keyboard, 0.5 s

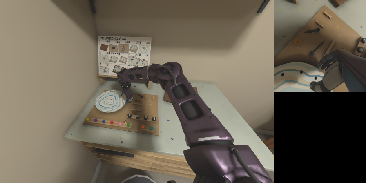R -91 469 469, -56 81 17, 79 58 -19, 40, tips 12 13 104, 18 66 105, 3 66 105, -11 66 102, -23 68 92. Base. Head -18 41. Camera 531, 0 66 75, 100 0 0

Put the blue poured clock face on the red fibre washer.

> a1 f12 s1
